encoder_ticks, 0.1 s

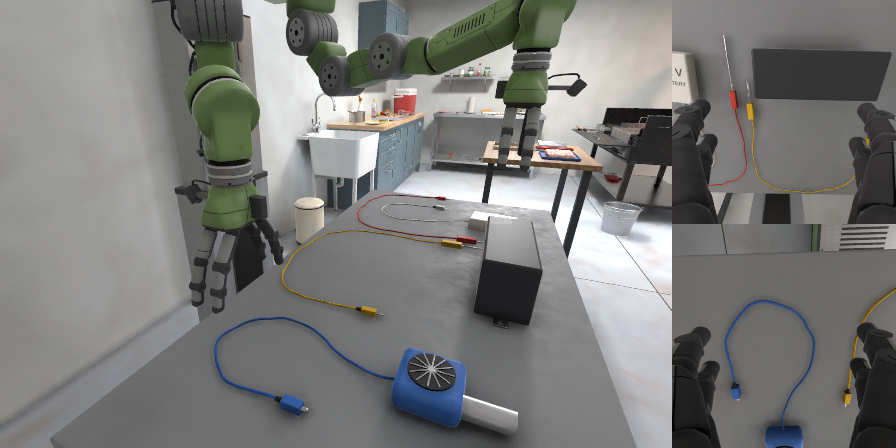R joints 47 -40 65 92 109 161 -28, 275 -407 106, 0 0 -100, 0 100 0, 126, tips 18 -74 147, 18 74 147, -18 74 147, -18 -74 147. L joints -21 49 42 18 126 140 -123, 637 -20 256, 0 0 -100, 0 -100 0, 126, tips 18 74 147, 18 -74 147, -18 -74 147, -18 74 147. Torso joints 812. Base. Camera 602 -767 378, -39 84 -37, 91 42 0
2586,1593,2785,3100,3287,3875,1725,126,18,-74,147,18,74,147,-18,74,147,-18,-74,147,1805,2601,2527,2255,3482,3641,653,126,18,74,147,18,-74,147,-18,-74,147,-18,74,147,812,0,0,2048

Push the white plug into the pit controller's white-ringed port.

2587,1591,2785,3102,3287,3875,1724,126,18,-74,147,18,74,147,-18,74,147,-18,-74,147,1806,2598,2531,2255,3481,3642,652,126,18,74,147,18,-74,147,-18,-74,147,-18,74,147,812,0,0,2048
